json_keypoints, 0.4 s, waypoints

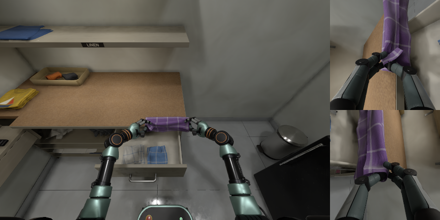R 584 -140 849, 72 57 -39, 48 0 88, 0, tips 0 1 144, 12 4 146, -12 4 147. L 577 103 843, 72 -58 -39, -48 0 -88, 0, tips 0 2 145, 12 -2 148, -12 -2 146. Base. Head 0 48. Camera 131 0 1465, 67 0 -74, 0 -100 0
{"right": {"points": [497.8, -208.9, 896.4, 579.2, -139.9, 840.5, 588.9, -140.0, 858.0], "thumb": [0.0, 0.6, 144.1], "index": [11.5, 3.9, 146.5], "middle": [-11.5, 3.9, 147.1]}, "left": {"points": [490.7, 171.9, 889.8, 572.0, 102.9, 833.7, 581.6, 102.9, 851.3], "thumb": [0.0, 1.9, 144.5], "index": [11.5, -2.3, 148.0], "middle": [-11.5, -1.8, 145.7]}, "base": [0.0, 0.0, 0.000], "head": [-0.001, 0.837]}

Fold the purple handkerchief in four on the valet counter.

{"right": {"points": [489.2, -208.8, 887.2, 571.2, -140.3, 831.6, 580.7, -140.2, 849.4], "thumb": [0.0, 23.5, 129.2], "index": [11.5, -15.7, 135.7], "middle": [-11.5, -17.2, 135.0]}, "left": {"points": [481.1, 170.9, 881.9, 563.1, 102.3, 826.5, 572.5, 102.2, 844.1], "thumb": [0.0, -21.8, 129.0], "index": [11.5, 19.8, 134.4], "middle": [-11.5, 16.2, 136.1]}}
